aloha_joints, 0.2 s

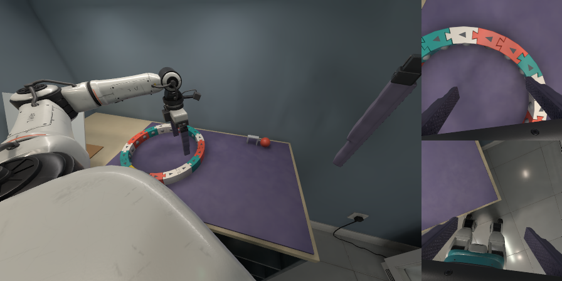R joints 135 18 -97 90 -48 97 -108, 371 -42 336, 0 0 -100, 0 -100 0, 128. L joints 93 91 -90 108 -89 93 2, 357 480 93, 0 0 -100, -27 -96 0, 128. Torso joints 390. Base. Head 46 40. Camera 129 61 489, 53 55 -64, 72 -70 0
[1.627, 1.583, -1.572, 1.890, -1.553, 1.627, 0.036, 1.00, 2.353, 0.319, -1.700, 1.579, -0.830, 1.690, -1.883, 1.00, 0.390, 0.000, 0.000, 0.000, 0.800, 0.701]

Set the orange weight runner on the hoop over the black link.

[1.603, 1.450, -1.553, 1.774, -1.557, 1.624, -0.340, 1.00, 2.352, 0.319, -1.700, 1.578, -0.830, 1.691, -1.885, 1.00, 0.390, 0.000, 0.000, 0.000, 0.800, 0.700]
